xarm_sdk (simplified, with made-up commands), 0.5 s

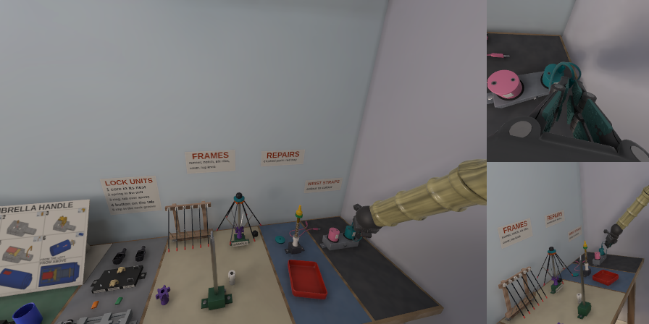R 949 -235 142, 68 -17 -72, -4 -98 19, 10. Base. Camera 137 35 707, 87 36 -33, 38 -92 0
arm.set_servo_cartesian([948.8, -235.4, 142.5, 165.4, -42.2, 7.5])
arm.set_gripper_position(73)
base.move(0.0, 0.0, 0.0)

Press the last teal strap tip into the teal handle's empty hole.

arm.set_servo_cartesian([950.5, -226.8, 139.3, 178.1, -44.5, -11.6])
arm.set_gripper_position(2)
